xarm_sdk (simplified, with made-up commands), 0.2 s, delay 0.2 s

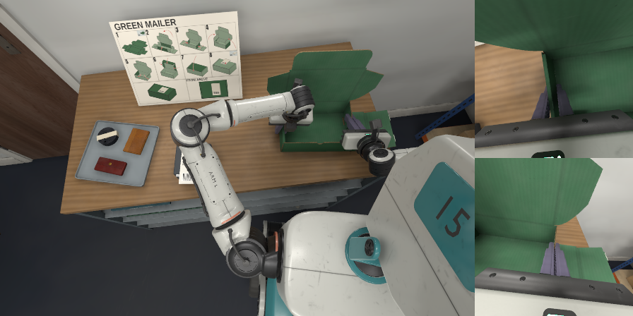R 527 -74 47, 84 8 -53, 10 -99 0, 2. L 475 162 18, 17 10 -98, 10 -99 -8, 16. Base. Camera 46 234 819, 35 9 -93, 11 -99 -5
right.set_servo_cartesian([527.4, -73.5, 47.3, 179.9, -57.7, 5.8])
right.set_gripper_position(13)
left.set_servo_cartesian([475.2, 162.4, 17.6, -175.3, -10.1, 5.1])
left.set_gripper_position(108)
base.move(0.0, 0.0, 0.0)

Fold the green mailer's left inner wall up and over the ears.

right.set_servo_cartesian([527.4, -73.4, 46.3, 179.9, -57.7, 5.8])
right.set_gripper_position(99)
left.set_servo_cartesian([477.7, 161.8, 11.5, -175.0, -4.7, 5.7])
left.set_gripper_position(79)
base.move(0.0, -0.1, 0.0)
